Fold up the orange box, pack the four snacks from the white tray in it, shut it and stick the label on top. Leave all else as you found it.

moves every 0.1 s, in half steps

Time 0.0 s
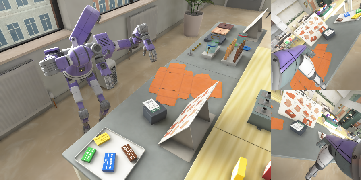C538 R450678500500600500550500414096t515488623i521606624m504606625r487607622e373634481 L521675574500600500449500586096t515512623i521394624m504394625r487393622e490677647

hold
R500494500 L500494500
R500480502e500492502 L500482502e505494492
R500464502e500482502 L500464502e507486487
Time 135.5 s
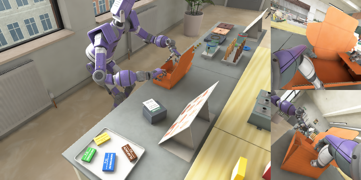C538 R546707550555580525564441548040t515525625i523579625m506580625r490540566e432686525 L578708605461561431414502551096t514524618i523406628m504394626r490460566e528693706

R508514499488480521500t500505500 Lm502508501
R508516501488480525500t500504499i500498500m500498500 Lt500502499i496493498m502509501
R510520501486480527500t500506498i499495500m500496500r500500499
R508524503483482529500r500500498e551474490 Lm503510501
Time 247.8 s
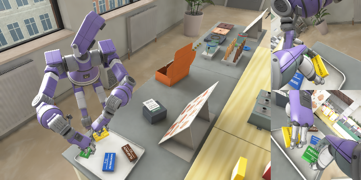C538 R429709394500600500596500472045t515516624i523576625m507576625r490540558e359679453 L444709420500600500582500557080t515499625i524404626m506405625r490459557e481683500

R497410506500484500500 L503410506500504500500i499505500r499499499
R491412513500482500500 L505412514
R479428530500482500500m499495499r500501499 L515428535500504500500
R463448553500482500500 L527450561500504500500r500499499
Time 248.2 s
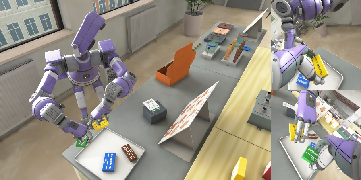C538 R427693397500600500599500484045t515516624i523576625m507576625r490541557e359670452 L445693424500600499583500555080t515499625i524404625m506405625r489458556e484675500

R452470570500482500500e425514504 L535472577502504500500
R443478581502482500500t501512498r500501499e415518509 L540480590
R440484585502482500500e419518513 L540484594502504500500
R443486583502482500500 L540486594502504500500
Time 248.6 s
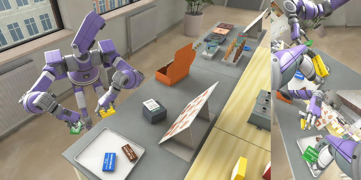C538 R414687416500600499600500498045t515516624i523576625m506576625r490543556e342674453 L454688445500600499585500553080t515499625i524404625m506405625r490457556e497679510

R440484585502480500500 L542486594502504500500
R440484587502480500500 L542486596502504500500
R440484587502482500500 L542484596502504500500
R440484585502482502500 L542486596502504500500e548500574
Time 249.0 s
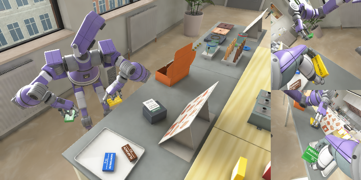C538 R401684434500600499599500512045t515516624i523576625m506576625r490543556e327676458 L463684466500600499586500551080t515499625i524404625m506405625r490457556e508682524

R440484585502480502500 L542486596502504502500
R442484585504480500500 L542484594502504502500
R445484581504482500500e439490535 L542486592502504500500
R449486574502484500500 L540486592502504500500
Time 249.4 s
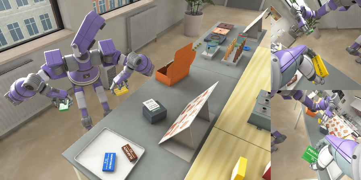C538 R389680452500600499597500526045t515516624i523576625m506576625r490543556e314675465 L472681486500600499588500548080t515499625i524404625m506405625r490457556e517681542

R463490555502488500500 L533486579502504500500
R477494534 L527490559
R491498515502496500500 L517496534502502500500
R498500504502498500500 L507498515
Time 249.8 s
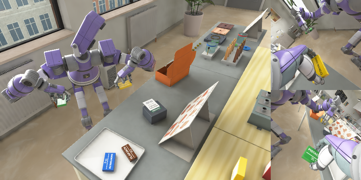C538 R385679458500600499595500531045t515516624i523576625m506576625r490543556e308673469 L477679497500600500588500547080t515499625i524404625m506405625r490457556e521680555

hold
hold
hold
B500501500
B499503501
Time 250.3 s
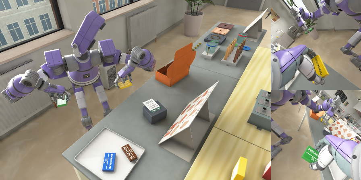C538 R385679458500600500595500531045t515516624i523576625m506576625r490543556e308673469 L477679497500600500588500547080t515499625i524404625m506405625r490457556e521680555

B498505502
B496508503
B495510504
B494513505
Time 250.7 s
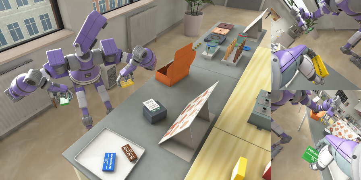C538 R389679461500600500595500532045t515516624i523576625m506576625r490543556e311673471 L480679501500600500588500548080t515499625i524404625m506405625r490457556e524680558

B493516506
Rm500494498 B491519508
B490520509
B490522509
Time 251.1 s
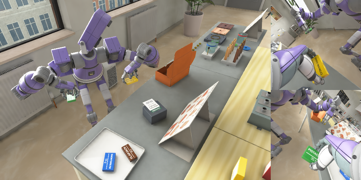C538 R398679468500600500594500534045t515516624i523576625m506576625r490543556e319673476 L488679510500600500587500550080t515499625i524404625m506405625r490457556e529680568

B489525509
B488527510
B486529512
B485531513
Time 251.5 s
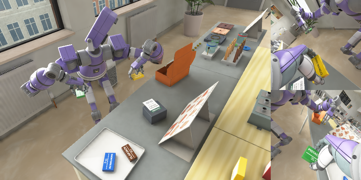C538 R408679476500600500593500536045t515516624i523576625m506576625r490543556e330673483 L497679521500600500585500552080t515499625i524404625m506405625r490457556e538680581

B485532513
B484534513
B484535514
B483536514
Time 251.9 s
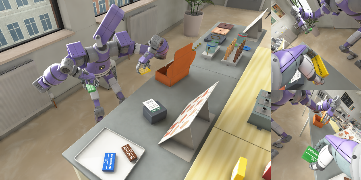C538 R425679491500600500591500541045t515516624i523576625m506576625r490543556e345673493 L512679540500600500583500556080t515499625i524404625m506405625r490457556e548680599

B483537514
B483537515
B482538516
B481539516
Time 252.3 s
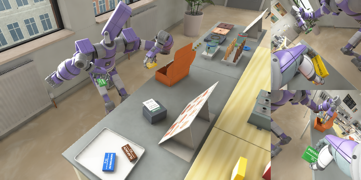C538 R439679504500600500590500544045t515516624i523576625m506576625r490543556e361673504 L524679556500600500581500559080t515499625i524404625m506405625r490457556e559680620

B481540515
B481540516
B482540516
Rt500512499i500495500 B482539516
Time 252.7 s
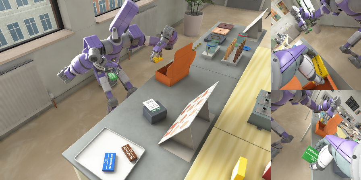C538 R456679523500600500587500549045t515516624i523576625m506576625r490543556e377673517 L539679580500600500577500564080t515499625i524404625m506405625r490457556e569680642

B481539515
B482538515
B482538515
B483537515
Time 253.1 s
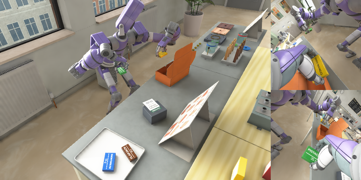C538 R469679538500600500585500553045t515516625i524576626m506576625r490543556e391673531 L549679598500600500575500567080t515499625i524404625m506405625r490457556e578680665

B483536514
B484535514
B484534514
B485532513
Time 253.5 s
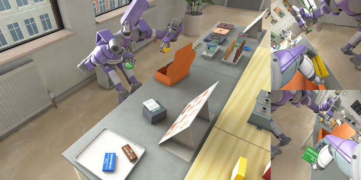C538 R482679554500600500583500556045t515516625i524576626m506576625r490543556e404673543 L559679617500600500572500570080t515499625i524404625m506405625r490457556e585680685

B486531512
B487528511
B488526510
B489524509
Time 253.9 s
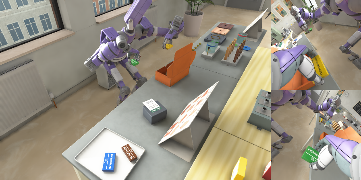C538 R492679569500600500581500559045t515516625i524576626m506576625r490543556e415673554 L567679635500600500569500572080t515499625i524404625m506405625r490457556e590680702

B490522509
B491520508
Li501506501m499506500 B492517507
B493515506
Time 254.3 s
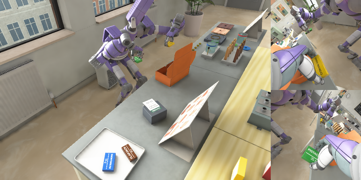C538 R499679578500600500579500561045t515516625i524576626m506576625r490543556e422673562 L572679646500600500567500574080t515499625i524404625m506405625r490457556e594680714

B494512505
B495510504
B497507503
B498504502
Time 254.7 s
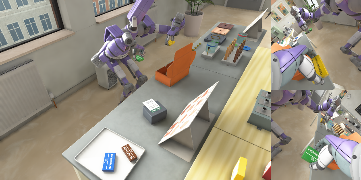C538 R502679583500600500578500562045t515516625i524576626m506576625r490543556e425673566 L574679651500600500566500575080t515499625i524405626m506405625r490457556e595680720

hold
hold
hold
hold
hold
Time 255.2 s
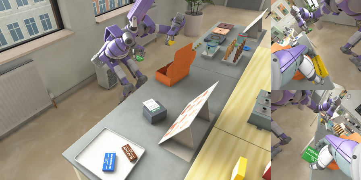C538 R502679583500600500578500562045t515516625i524576626m506576625r490543556e425673566 L574679651500600500566500575080t515499625i524405626m506405625r490457556e595680721

R515504491 L503504484
R532510477500498500500 L507512464500502500500
R554518461500496500500 L513520439
R569524450500494500500 L517526419500502500500
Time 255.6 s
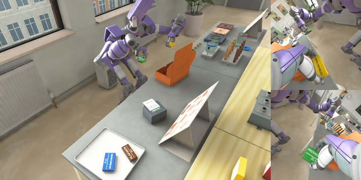C538 R508681578500600500577500563045t515516625i524576626m506576625r490543556e432675564 L576681644500600500567500574080t515499625i524405626m506405625r490457556e596681714

R579526445500494500500 L520528409500504500500
R583526443500496500500 L520530407
R583526441498496500500 L520530405498504500500
R583528441498494500500 L520530405
